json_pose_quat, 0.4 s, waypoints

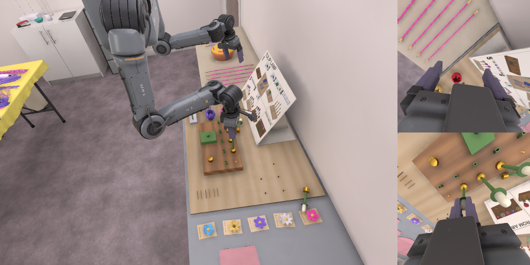R 319 -230 159, 0 0 -100, 36 93 0, 13. L 424 280 227, 17 1 -99, 61 -78 10, 94. Base. Camera 214 -925 928, -4 69 -72, 99 -8 -13
{"right": {"position": [0.319, -0.230, 0.159], "rotation": [0.001, -0.182, -0.983, 0.000], "gripper": 0.013}, "left": {"position": [0.424, 0.280, 0.227], "rotation": [0.023, 0.941, 0.329, 0.083], "gripper": 0.094}, "base": [0.000, 0.000, 0.000]}

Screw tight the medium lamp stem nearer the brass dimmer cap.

{"right": {"position": [0.318, -0.229, 0.159], "gripper": 0.027}, "left": {"position": [0.423, 0.281, 0.227], "rotation": [0.021, 0.941, 0.327, 0.084]}}
